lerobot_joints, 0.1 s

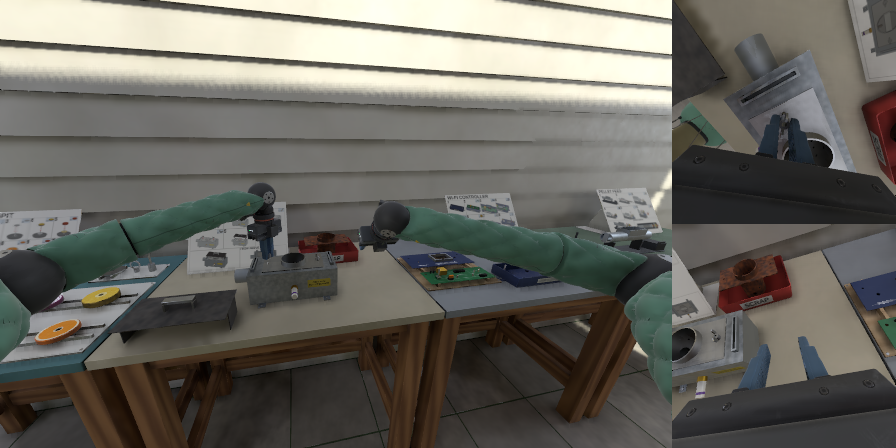R joints 93 58 -81 121 -128 78 67, 806 -258 198, 75 -2 -66, -3 -100 0, 40. L joints 95 27 -84 80 -88 99 102, 904 79 150, 0 0 -100, 75 -66 0, 14. Torso joints 571. Base. Camera 156 -20 494, 93 -18 -31, -19 -98 0
{"right_j1.pos": 92.6, "right_j2.pos": 57.6, "right_j3.pos": -80.8, "right_j4.pos": 121.2, "right_j5.pos": -127.6, "right_j6.pos": 78.0, "right_j7.pos": 67.0, "right_grip.pos": 36, "left_j1.pos": 94.9, "left_j2.pos": 27.0, "left_j3.pos": -83.8, "left_j4.pos": 79.9, "left_j5.pos": -87.6, "left_j6.pos": 98.6, "left_j7.pos": 102.0, "left_grip.pos": 13, "t1.pos": 570.6, "forward.pos": 0.0, "left.pos": 0.0, "turn_left.pos": 0.0}

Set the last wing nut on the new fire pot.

{"right_j1.pos": 92.6, "right_j2.pos": 57.4, "right_j3.pos": -80.8, "right_j4.pos": 121.2, "right_j5.pos": -127.6, "right_j6.pos": 78.2, "right_j7.pos": 67.2, "right_grip.pos": 36, "left_j1.pos": 94.9, "left_j2.pos": 27.2, "left_j3.pos": -83.8, "left_j4.pos": 80.0, "left_j5.pos": -87.7, "left_j6.pos": 98.6, "left_j7.pos": 101.9, "left_grip.pos": 0, "t1.pos": 570.6, "forward.pos": 0.0, "left.pos": 0.1, "turn_left.pos": 0.0}
